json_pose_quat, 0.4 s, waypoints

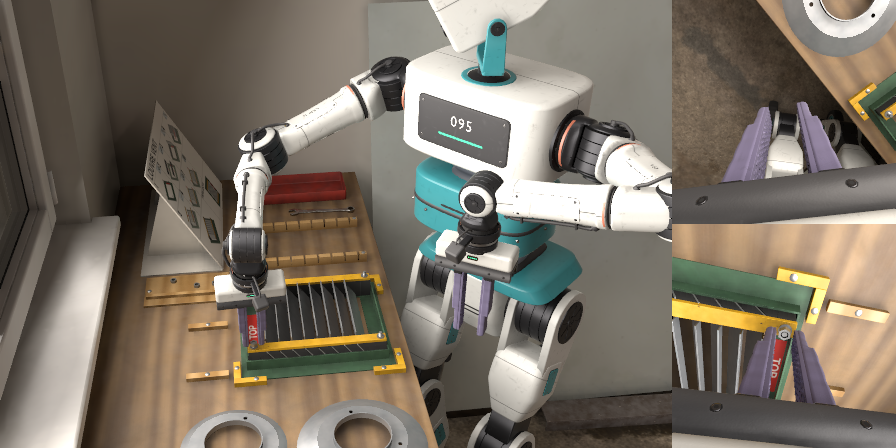R 506 -211 72, -13 -17 -98, 80 -60 0, 19. L 341 180 218, -1 0 -100, 30 -95 0, 31. Base. Camera 1353 814 1135, -62 -59 -52, -68 73 -1
{"right": {"position": [0.506, -0.211, 0.072], "rotation": [0.048, 0.890, 0.443, -0.096], "gripper": 0.019}, "left": {"position": [0.341, 0.180, 0.218], "rotation": [0.001, 0.989, 0.150, -0.003], "gripper": 0.031}, "base": [0.000, 0.000, 0.000]}

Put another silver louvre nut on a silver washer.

{"right": {"position": [0.505, -0.210, 0.079], "gripper": 0.027}}
